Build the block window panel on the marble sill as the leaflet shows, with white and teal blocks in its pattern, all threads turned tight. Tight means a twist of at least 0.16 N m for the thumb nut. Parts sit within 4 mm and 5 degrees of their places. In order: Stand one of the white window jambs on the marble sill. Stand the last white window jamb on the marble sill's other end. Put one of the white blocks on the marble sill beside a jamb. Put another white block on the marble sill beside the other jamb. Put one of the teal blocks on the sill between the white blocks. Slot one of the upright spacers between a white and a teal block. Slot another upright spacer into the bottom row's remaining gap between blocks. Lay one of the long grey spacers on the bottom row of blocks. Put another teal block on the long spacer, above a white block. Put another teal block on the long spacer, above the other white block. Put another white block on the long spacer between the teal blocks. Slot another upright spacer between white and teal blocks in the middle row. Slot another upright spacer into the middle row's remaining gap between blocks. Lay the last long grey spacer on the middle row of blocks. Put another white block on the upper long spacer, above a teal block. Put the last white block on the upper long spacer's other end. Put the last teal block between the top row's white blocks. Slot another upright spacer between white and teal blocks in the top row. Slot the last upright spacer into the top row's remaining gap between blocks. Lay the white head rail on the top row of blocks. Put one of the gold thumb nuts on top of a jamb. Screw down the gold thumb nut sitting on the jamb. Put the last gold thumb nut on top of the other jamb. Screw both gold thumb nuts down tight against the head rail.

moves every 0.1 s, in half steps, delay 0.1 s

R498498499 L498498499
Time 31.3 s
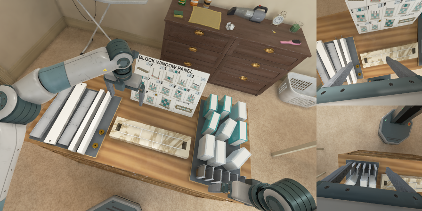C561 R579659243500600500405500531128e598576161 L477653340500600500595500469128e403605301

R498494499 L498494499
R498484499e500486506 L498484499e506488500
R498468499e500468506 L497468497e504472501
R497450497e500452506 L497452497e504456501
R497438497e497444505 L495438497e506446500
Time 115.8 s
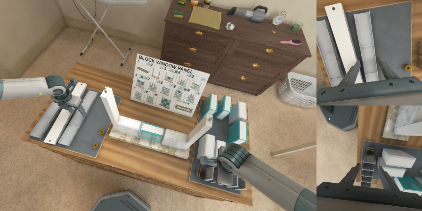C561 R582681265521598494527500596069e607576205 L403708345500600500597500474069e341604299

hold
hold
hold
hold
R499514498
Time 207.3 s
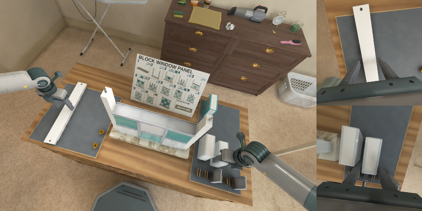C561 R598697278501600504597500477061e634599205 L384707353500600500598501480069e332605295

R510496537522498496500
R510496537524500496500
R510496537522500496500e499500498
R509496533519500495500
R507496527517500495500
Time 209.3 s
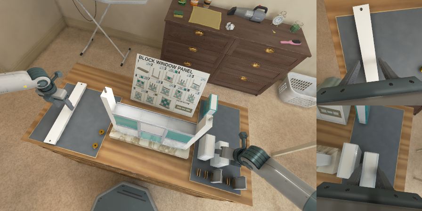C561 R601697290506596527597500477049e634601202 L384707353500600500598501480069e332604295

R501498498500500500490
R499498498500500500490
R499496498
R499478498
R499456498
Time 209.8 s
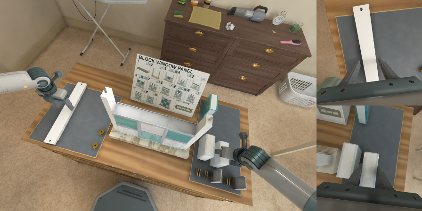C561 R601697290506596527597500477049e634601202 L384707353500600500598501480069e332604295

R499422498
R497398497
R498376499e499464482
R497366497502498499500e499462480
R492370494500490500500e498464484
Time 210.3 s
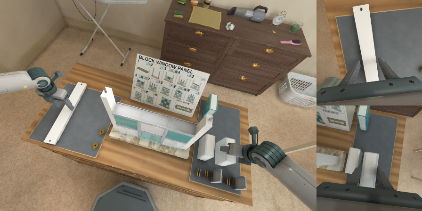C561 R601678290506596527597500477049e635597197 L384707353500600500598501480069e332604295

R484382488500478500500e499470480
R477410485500466500500
R473436482500458500500
R470458479500454500500
R467468478500452500500 L499498498
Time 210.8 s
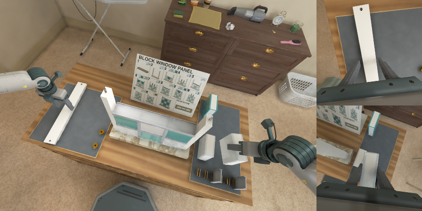C561 R597658287501596528600500498049e634591192 L384707353500600500598501480069e332604295

R467470478502452499500
R467472478502452499500
R467472478500452500500
R467472476500452500500
R467472476500452500500
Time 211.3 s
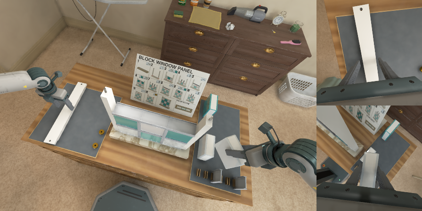C561 R590652283491596526594500534049e635591189 L384706353500600500598501480069e332604295

R469470475500452500500
R469470475500452500500
R467470476500452500500
R465470476500452500500e498482509
R463470477500452500500e497478513
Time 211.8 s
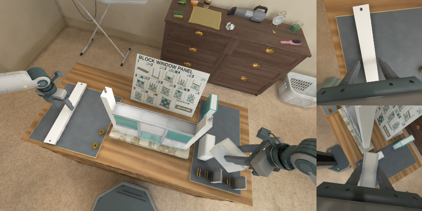C561 R583646278482596522576500565049e634591188 L384706353500600500598501480069e332604295

R461468477500452500500e497480519
R457466478500452500500
R449464480500452500500
R440462483500452500500
R422458488500454500500
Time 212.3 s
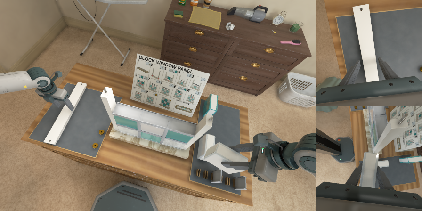C561 R574639274476596514548500588049e634587192 L384706353499600500598501480069e332604295

R403454495500458500500
R386454508500470500500e478436595
R375456519e467426608
R370458526500494500500e458422615
R369458529e448424617
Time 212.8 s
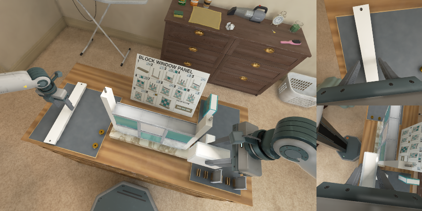C561 R552630275474596507526500597049e630576208 L384707353499600500598501480069e332604295

R369458531e438426618
R368458531e429428616
R368460531e420430612
R368458531e412432606
R370458533e405434600
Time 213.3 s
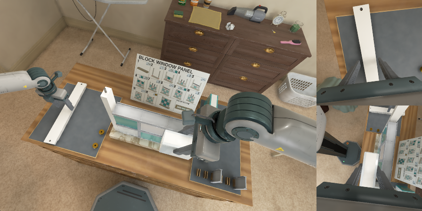C561 R523622282475596507525500597049e617559234 L384707353499600500598501480069e332604295

R370458533e399438593
R372462538e395446588
R376466546e394456584
R393478566e401476580
R415492587e413496577
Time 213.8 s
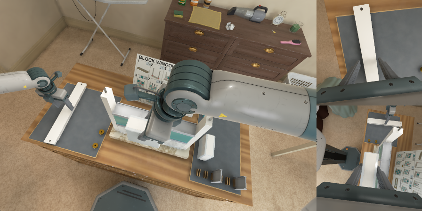C561 R495614291474596507525500597049e594545254 L383707353500600500598501480069e331604295

R443508604e430520572
R464520615e443532567
R472530605e450538561
R472534588e452536554
R469534562e456530545
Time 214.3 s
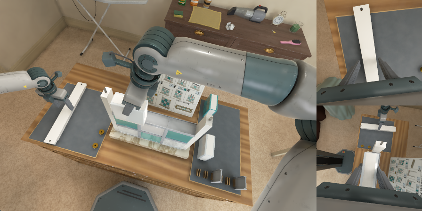C561 R483618313474596506525500597049e578548269 L384707354500600500598501480069e332604295

R473528540e466522534
R483516521e479516522
Re490508511
R502500499
hold
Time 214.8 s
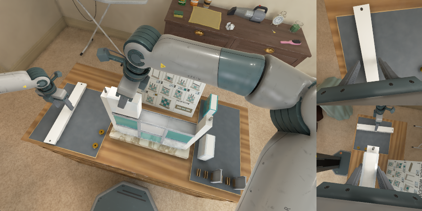C561 R478623321474596507525499597049e571552276 L383707353500600500598500480069e331604295

hold
hold
hold
hold
R503496495
hold
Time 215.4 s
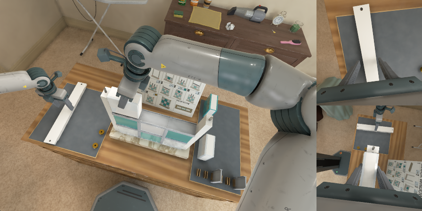C561 R478623321474596507525499597049e571552276 L383707353500600500598500480069e331604295

hold
hold
R499500498501500502500
R498504501
R499510502
R499512502
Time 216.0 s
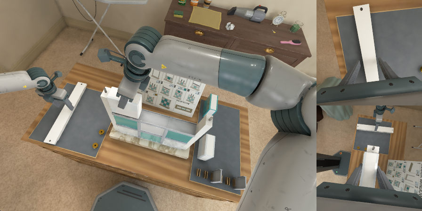C561 R478623321473596507525500597049e572552276 L383707353500600500598500480069e331604295

R500512500
R499510498
R501510496
R501510496
hold
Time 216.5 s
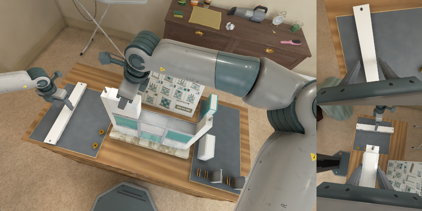C561 R478626322473596507525500597049e571554277 L383707353500600500598500480069e331604295

hold
hold
R503500497500500500516
hold
hold
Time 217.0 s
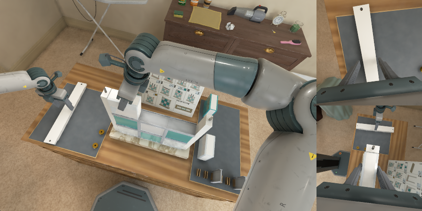C561 R478627322473596508525499597066e571554277 L383707353500600500598500480069e331604295

hold
R501494496
R501478496
R501454496
R503426497
R511408495500502500500e496462478
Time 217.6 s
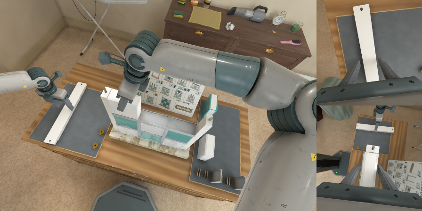C561 R478625321473596507525500597065e571553277 L383707353500600500598500480069e331604295

R545418484498512499500e523462463
R586442475496522499500e555470448
R619468466495530497500
R633482464493532498500
R635488462493534498500
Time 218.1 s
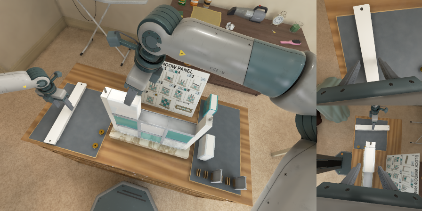C561 R489610319475596508535501594065e579546267 L383707353500600500598500480069e331604295

R633488463493534496500e582500426
R631488463495534495500e576498422
R631488463495534495500e572502421
R633488463493534496500e570508421
R635488462493534496500
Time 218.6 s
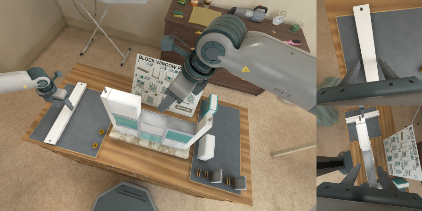C561 R518608311479597510558504581065e598546250 L383707353500600500598500480069e331604295

R637488462493534496500
R635488462493534496500
R633488463493534496500e550518425
R633490463493536496500e544518426
R633494464495536495500e541520429
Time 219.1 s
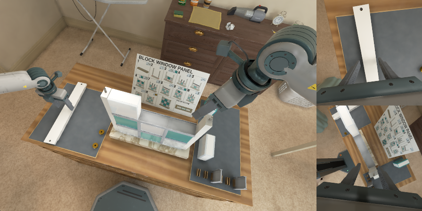C561 R547605304484598510577506564065e612550232 L384707353500600500598500480069e331604295

R631506465494538493500e541528435
R620532468492540494500e536534447
R603562475492542494500e533540460
R574594484492542494500e525542479
R545616492492540494500e520542497
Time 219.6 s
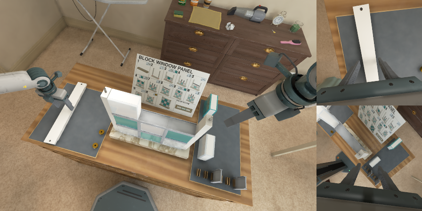C561 R574609297490599509592506538065e621556217 L384707353500600500598500480069e331604295

R524628498493538496500e515542510
R515632500495536495500e511540520
R511632501495534495500e511540524
R510634499495534497500e506538530
R510632499495534497500e505542534
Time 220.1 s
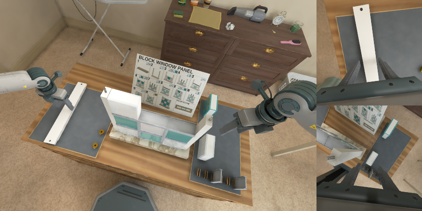C561 R581637297495600505599504510065e625565218 L384707353500600500598500480069e332604295

R511632501495534497500e503544536
R511632501495534497500e505560540
R511630501495532497500e505570540
R508622500497528497500
R506608500497522497500
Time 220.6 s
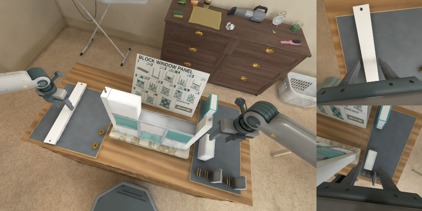C561 R583666297498600501599502485065e626576226 L384707353500600500598501480069e332604295

R504584499499514498500
R501560498
R501534498
hold
hold
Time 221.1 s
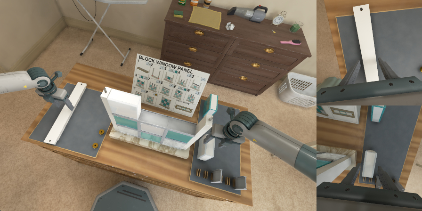C561 R584684298500600500597500474065e626585230 L384707353500600500598501480069e331604295

hold
R499516496
R499532496
R499550496e501542512
R500554500500502500500e500546515
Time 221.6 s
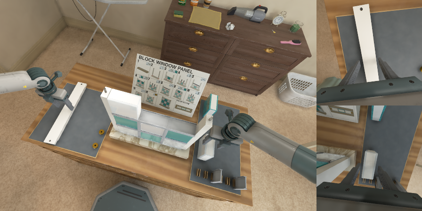C561 R584688298500600500597500474065e626586231 L384707353500600500598500480069e331604295

R501554498
R502544499
R499528498
R499512498
hold
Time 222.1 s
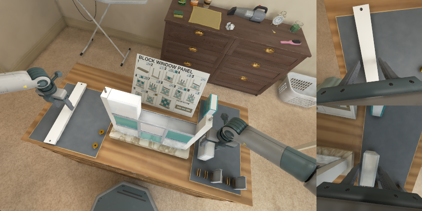C561 R584698298500600500596500474065e626594233 L384707353500600500598501480069e331604295

hold
R499498498500500500460
R499498498500500500460
R499498498500500500460
R501498498500500500490
R501498498500500500490
R501498498500500500490
R499494498
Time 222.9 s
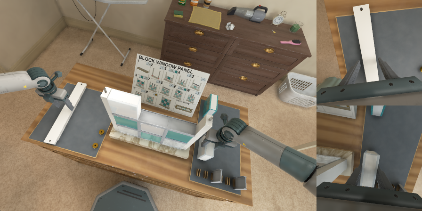C561 R584698298500600500596500474049e626594233 L384707353500600500598501480069e331604295

R499478498
R499454498
R499424498
R499398496e502454483
R499378498e501444479
